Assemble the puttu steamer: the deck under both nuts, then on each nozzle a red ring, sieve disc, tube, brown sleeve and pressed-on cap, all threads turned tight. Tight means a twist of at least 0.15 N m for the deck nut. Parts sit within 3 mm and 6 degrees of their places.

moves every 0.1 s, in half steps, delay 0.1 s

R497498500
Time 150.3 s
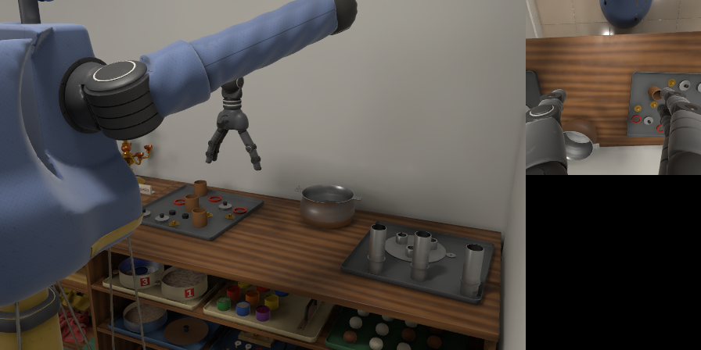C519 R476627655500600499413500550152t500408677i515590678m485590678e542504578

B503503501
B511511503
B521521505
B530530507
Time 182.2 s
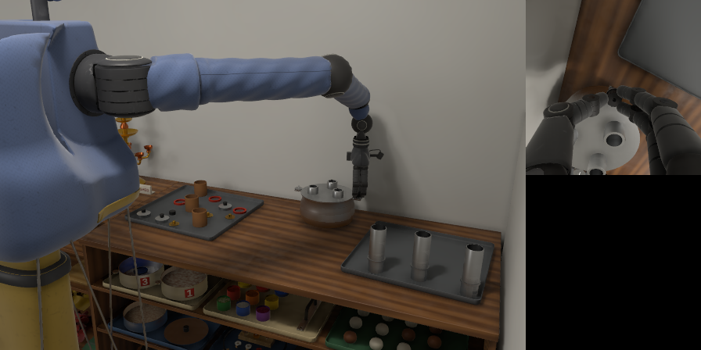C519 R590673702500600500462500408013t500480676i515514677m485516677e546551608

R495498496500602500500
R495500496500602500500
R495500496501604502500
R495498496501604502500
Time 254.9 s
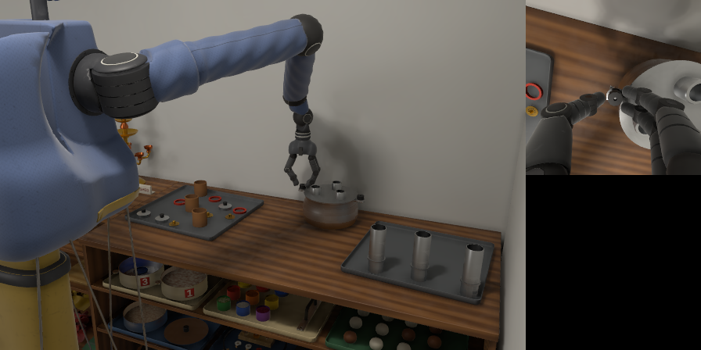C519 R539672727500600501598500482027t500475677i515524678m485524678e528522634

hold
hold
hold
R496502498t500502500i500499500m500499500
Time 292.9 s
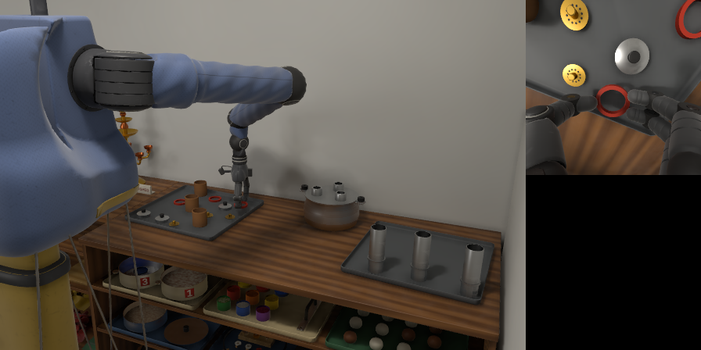C519 R481692731500600500513500599044t500464660i515530660m485531660e522558642

R590426464500516500500t500505497i500496499e553458444
R601434458498520501500e555466433
R607438456498522501500e550466433
R609448455500524500500
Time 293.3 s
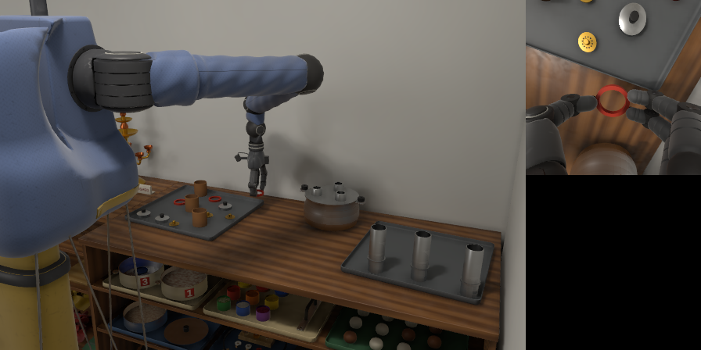C519 R499679724500600500524500597044t500464659i515530660m485531660e534549628

R610452457500524500500
R612458453499526498500e538486437
R613458455499528498500e533480444
R613460455499528498500e530482446
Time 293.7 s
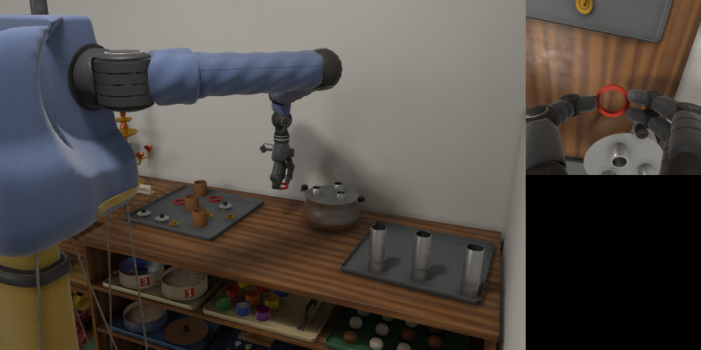C519 R524670715500600500542500591044t500464659i515530660m485531661e544544613

R615460453500526500500e527488443
R616466452500526500500e525492447
R615468453499524498500e521494455
R608476458499522498500e515496467
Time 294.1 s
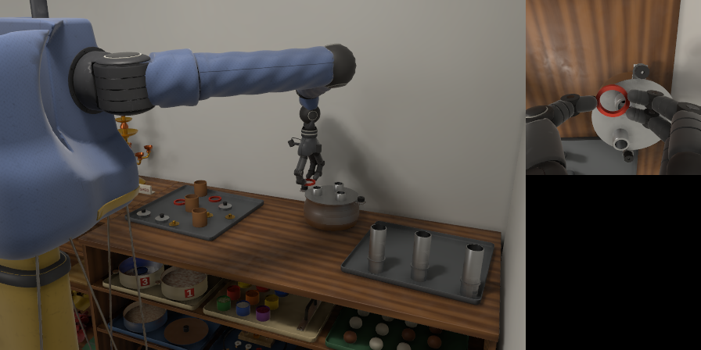C519 R552661704499600501561500579044t500464659i515530660m485531661e549540601

R598490458499518498500e512506472
R584500466499514498500e507510485
R562516472499510498500e502518496
R534526485e499520506
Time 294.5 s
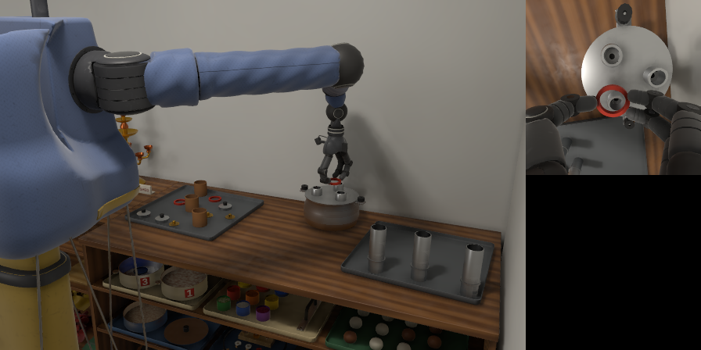C519 R571662697499600500569501572044t500464659i515530660m485531661e551541595

R512530493e498524511
R500516500e497516512
hold
hold
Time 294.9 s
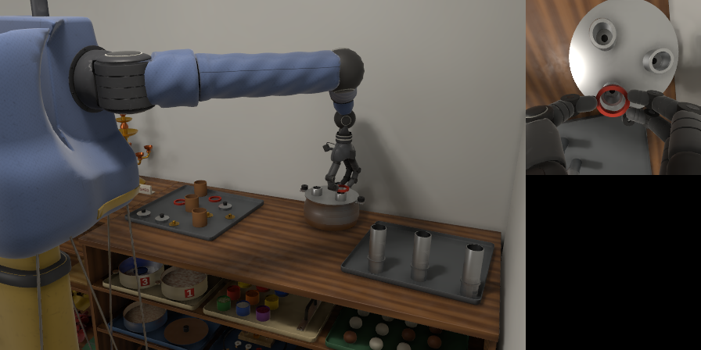C519 R573667696500600500570500572044t500464659i515530660m485531661e551543596

hold
hold
hold
hold
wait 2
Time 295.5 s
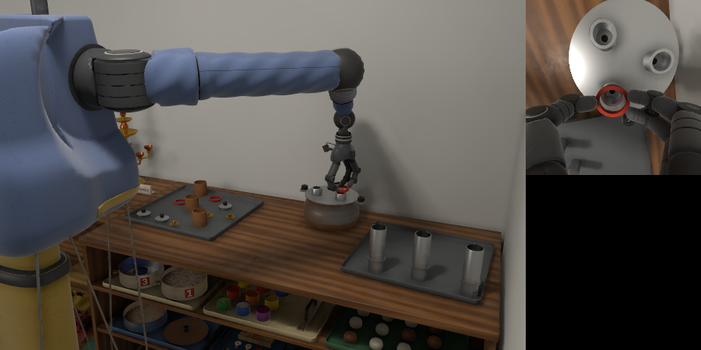C519 R573667696500600500570500572044t500464659i515530660m485531661e551544596

R497496500
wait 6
R494500499
R493504498
R493506498
R496506498
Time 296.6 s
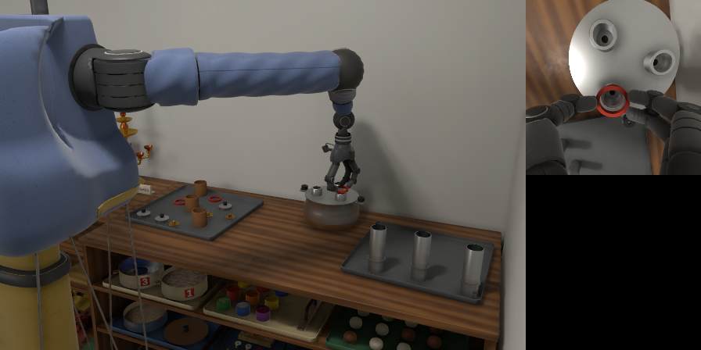C519 R572668696500600500569500572044t500464659i515530660m485531661e551544596

R497508500
R497512500
R497516500
R497520500i500497499m500494497
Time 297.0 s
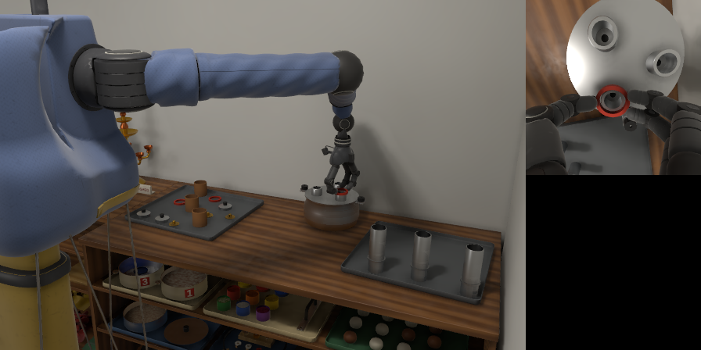C519 R572671696500600500570500572044t500464659i515530660m485531661e551546597

R496520498
R496518498
R497512500
R497506500
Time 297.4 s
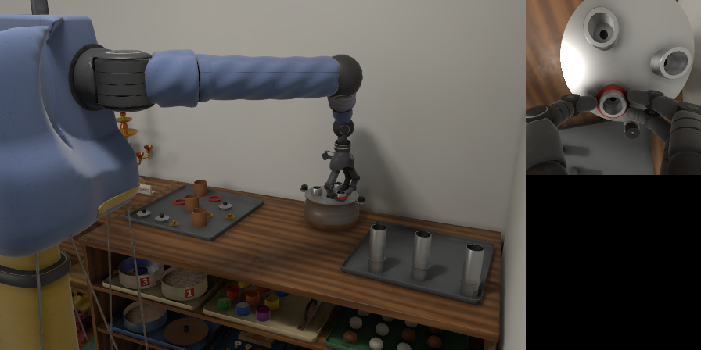C519 R573676696500600500570500572044t500464659i515530660m485532660e551549597

hold
hold
hold
Rt500503500i500498500m500497499
R496494498t500500501i500499500m500499500
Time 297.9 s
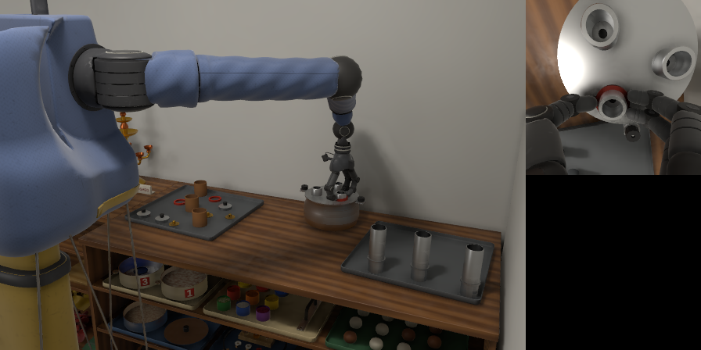C519 R573676696500600500570500572044t500464659i515530660m485531660e551549597

R496490498t500499502i500502500m500502500
R497484500t500497505i500503500m500503500
R496468501t500496506i500505501m500505503
R491452501t500492513i500514515m500512515e498476504
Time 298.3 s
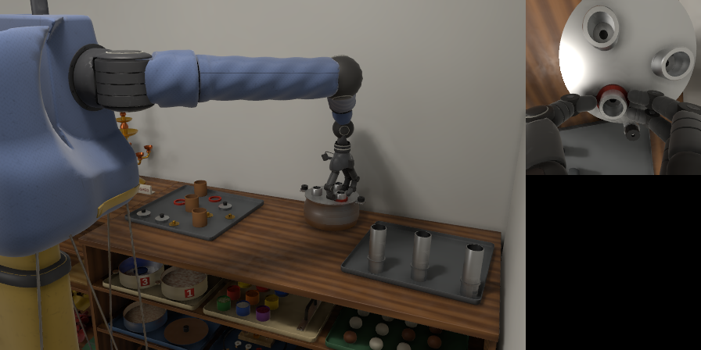C519 R572675696500600500569500572048t500462662i515532660m485533660e551548597

R477438509500494500500t500491512i500515517m500513517
R460436520500486500500t500494509i500511514m500510513
R436450534500474500500
R413470547500464500500t500498502
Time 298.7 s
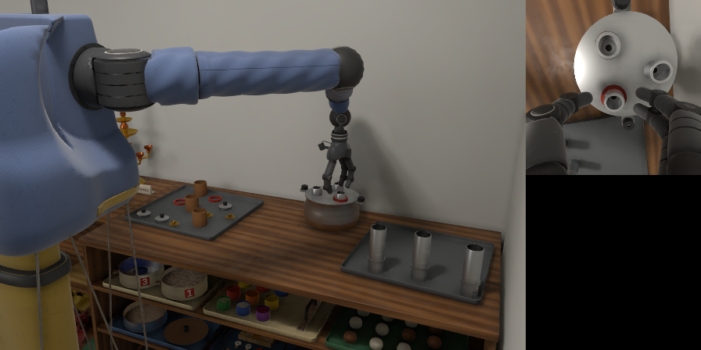C519 R565662700500600500562500579072t500453676i515548678m485548678e551541598

R395490557500454500500t500500499e475492558
R389504561498444501500t500499500e467496574
R386514561497438500500t500499500e463502579
R386516561500436500500e459500580
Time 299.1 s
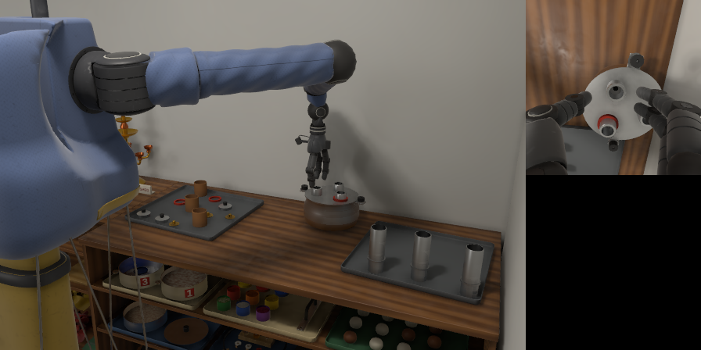C519 R545662711500600500532500595073t500452676i515547678m485548678e545539611

R387526558500432500500e458506578
R388524560500430500500e455506577
R387526558500428500500e451510578
R387518563503428500500e445504580
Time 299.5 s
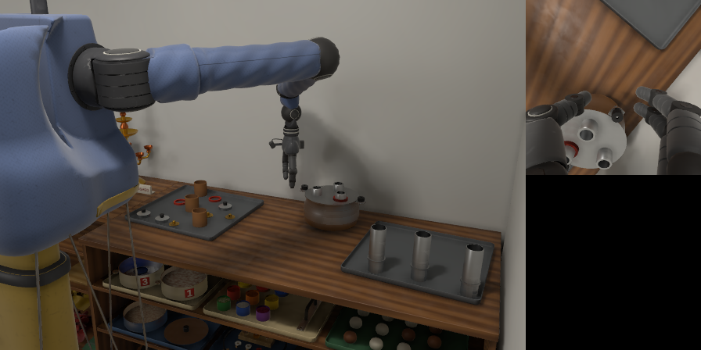C519 R518668726500600500475500597074t500451677i515547678m485548678e535539628

R389520561500428500500e437504583
R388524560500426500500e433504584
R387526558500428500500e430510581
R387516563503428500500e422502579
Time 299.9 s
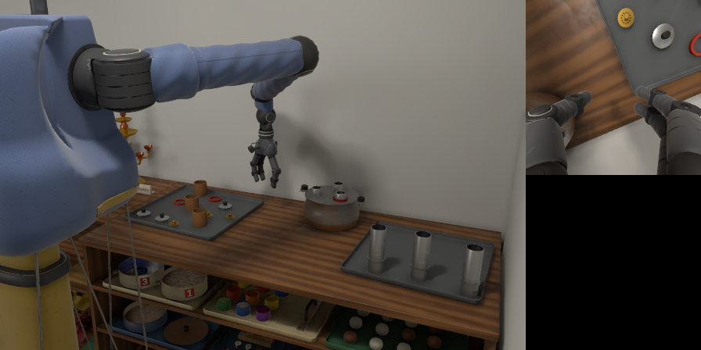C519 R498673737500600499433500574074t500451677i515547678m485548678e520538645

R388524560502432499500e413510581
R388526560502434499500e411514578
R388526560502438499500e408518575
R391532558500442500500
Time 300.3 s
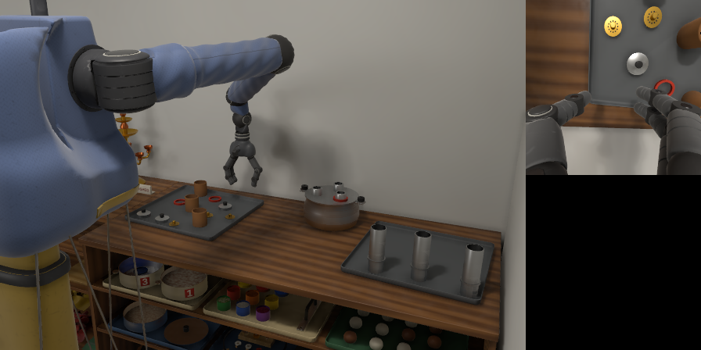C519 R474679751500600500405500532074t500451677i515547678m485548678e501540661

R396540554500450500500
R402544552503458500500e402536559
R421550541503468500500
R444552529502480499500e436558527
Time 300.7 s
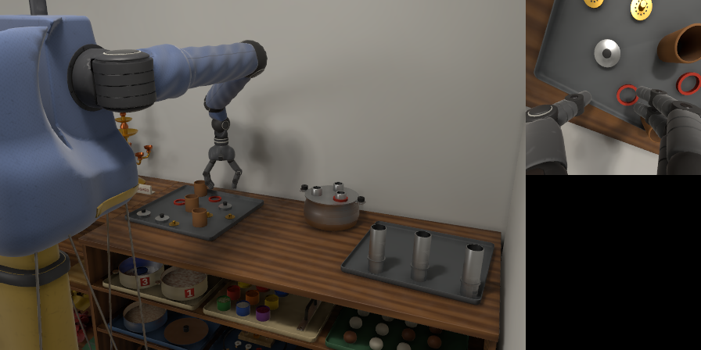C519 R451690763499600500400499495074t500451677i515547678m485548678e481546673

R472550513502490499500e467568512
R492538503e487556502
R500516500
hold
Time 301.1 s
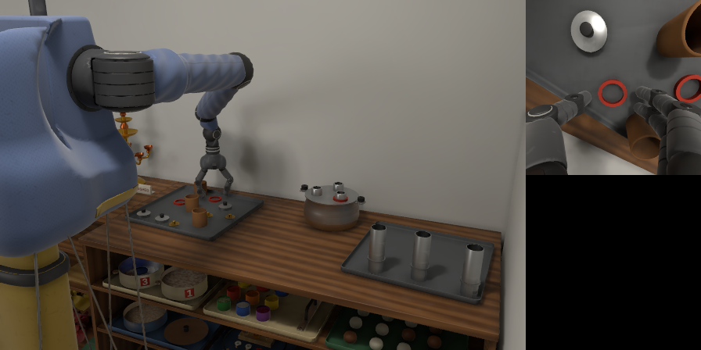C519 R447698765500600500400500490074t500451677i515547678m485548678e477556675

hold
R497498500
hold
hold
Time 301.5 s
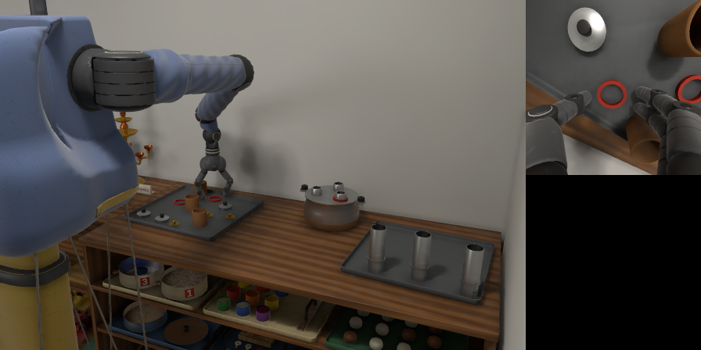C519 R447698765500600500400500490074t500451677i515547678m485548678e477556675

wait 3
R499496498
hold
hold
R498498497
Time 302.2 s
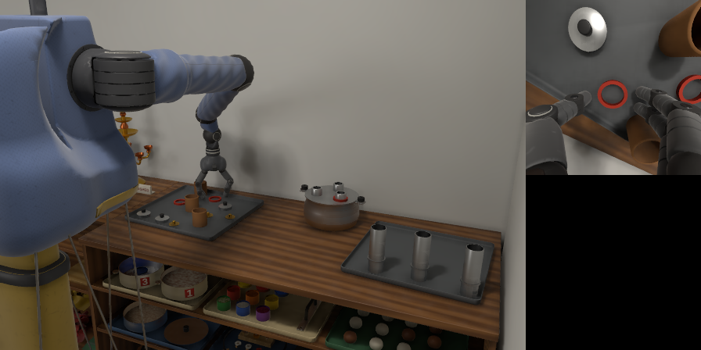C519 R448698765500600500400500490074t500451677i515547678m485548678e477556675

hold
hold
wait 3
R499506498t500505494i500495494m500495495
R499514498
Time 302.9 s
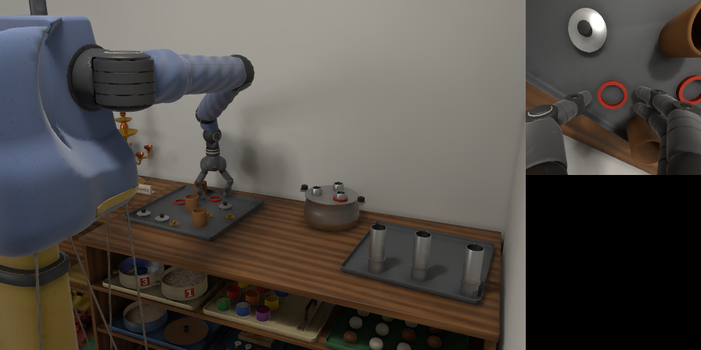C519 R448700765500600500400500490068t500454674i515544675m485545676e477556675

R499514498t500506493i500495493m500494493
R497510500t500505492i500496492m500496492
R497508500t500504493i500496493m500496493
R497510500t500503495i500496493m500496493
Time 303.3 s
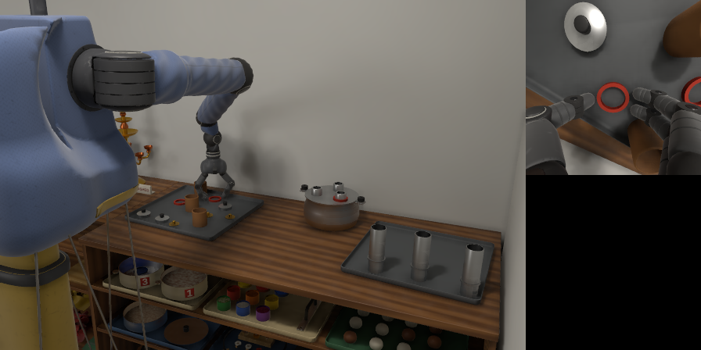C519 R448702765500600500400500490056t500460666i515538667m485539668e476559675

R499510498t500502497i500496493m500496492
R498508497t500501498i500496495m500496494
R497504500t500502497i500496497m500496497
R497504500t500502496i500496499m500496499
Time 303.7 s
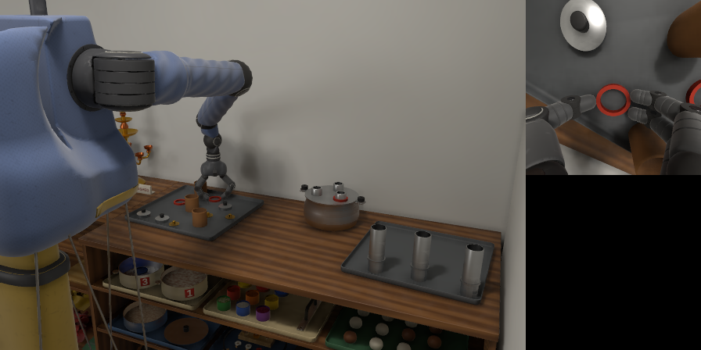C519 R448705765500600500400500490048t500463661i515533660m485533660e476560675

Rt500503497i500495500m500495500
Rt500500502i500499500m500499500
Rt500501503i500499500m500499500
Rt500503502i500499499m500499499
hold
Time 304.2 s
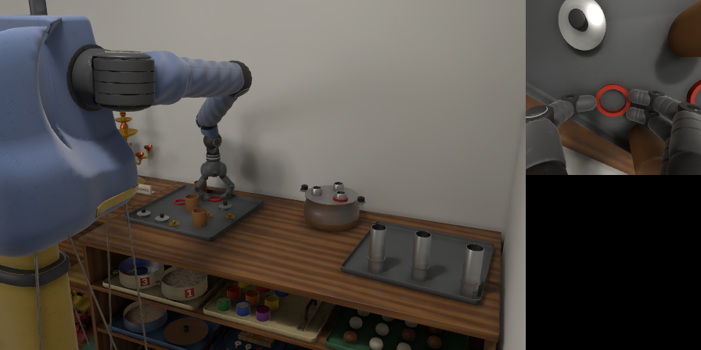C519 R448705765500600500400500490046t500463662i515532660m485531660e476561675

Rt500504497i500497499m500497499
Ri500496499
R496494498
R498484497
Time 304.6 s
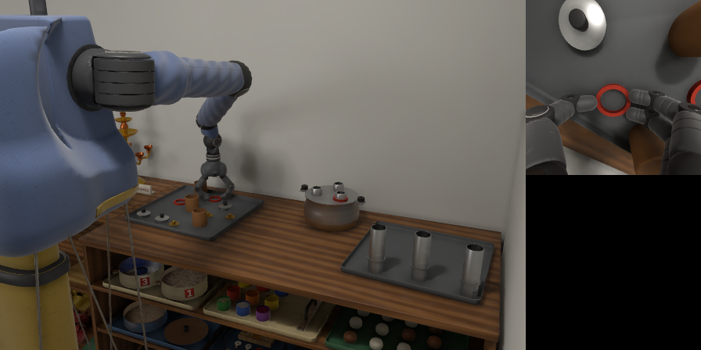C519 R448704765500600500400500490045t500464660i515532660m485531660e476560675

R502468496
R511450495
R531436488
R553428478500502500500t500505499i500495499m500496499
